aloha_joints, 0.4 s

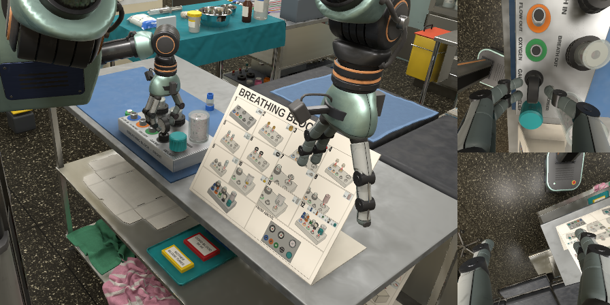R joints -14 129 120 119 -59 -63, 410 -385 363, 0 0 -100, 0 100 0, 126, tips 0 -75 146, 12 74 147, -12 74 147. L joints -13 32 122 33 -106 -142, 335 332 106, -3 0 -100, 93 36 -3, 34, tips 0 26 145, 12 -25 146, -12 -25 146. Torso joints 861. Base. Camera 60 -858 736, 32 80 -51, 94 -34 6
[-0.229, 0.556, 2.127, 0.568, -1.848, -2.478, 0.27, 0.000, 0.026, 0.145, 0.012, -0.025, 0.146, -0.012, -0.025, 0.146, -0.249, 2.253, 2.091, 2.068, -1.027, -1.103, 1.00, 0.000, -0.075, 0.146, 0.012, 0.074, 0.147, -0.012, 0.074, 0.147, 0.861, 0.000, 0.000, 0.000]

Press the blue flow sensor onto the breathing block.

[-0.246, 0.632, 2.197, 0.634, -1.833, -2.405, 0.29, 0.000, 0.028, 0.145, 0.012, -0.026, 0.146, -0.012, -0.027, 0.146, -0.248, 2.253, 2.092, 2.067, -1.028, -1.102, 1.00, 0.000, -0.075, 0.146, 0.012, 0.074, 0.147, -0.012, 0.074, 0.147, 0.861, 0.000, 0.000, 0.000]
